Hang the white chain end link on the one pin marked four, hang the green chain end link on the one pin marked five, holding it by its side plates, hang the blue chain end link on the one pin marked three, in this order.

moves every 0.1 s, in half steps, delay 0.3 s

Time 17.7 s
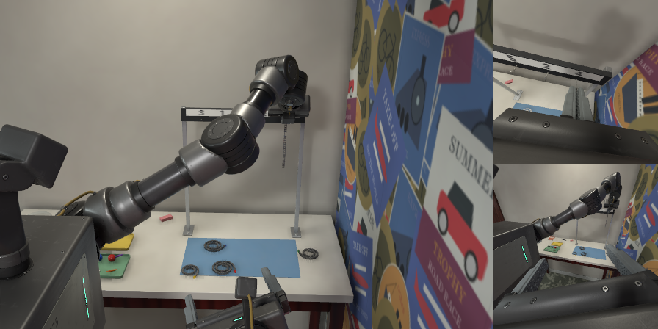C524 R496619405479511597594474523110e488661304 L532618595501566575600500498003e495598498

hold
hold
hold
hold
hold
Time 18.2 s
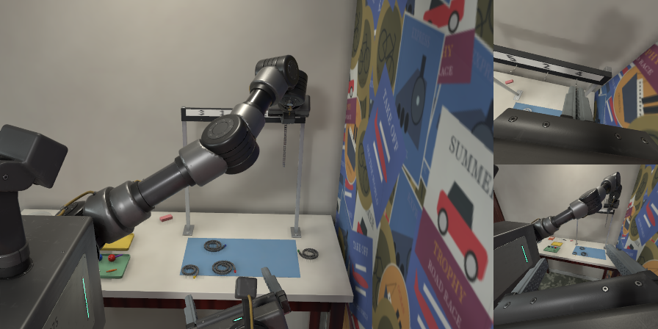C524 R496619405479511597594474523110e488661304 L532618595501566575600500498003e495598498

hold
hold
hold
hold
hold
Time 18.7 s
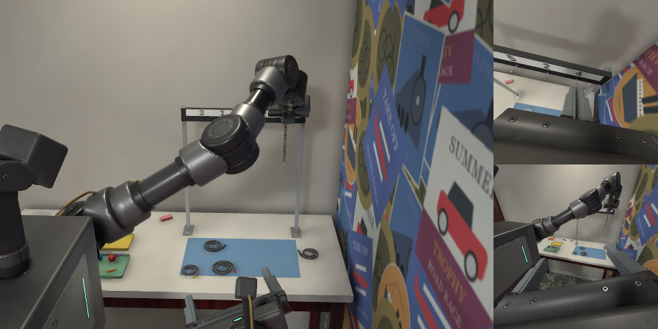C524 R496619405479511597594474523110e488661304 L532618595501566575600500498003e495598498

hold
hold
L499502503
L498504508
L499506510
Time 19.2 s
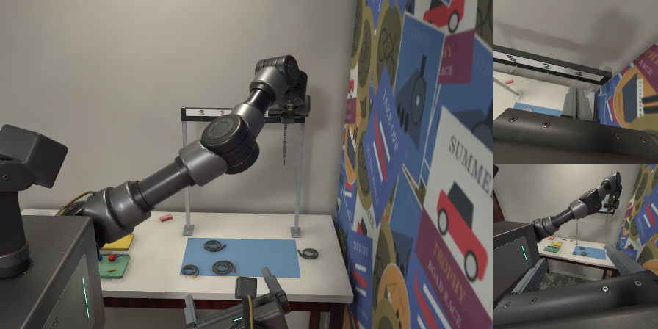C524 R496619405479511597594474523110e488661304 L532618595501566575600500498003e495598498

L498506508
L499504506
hold
hold
hold
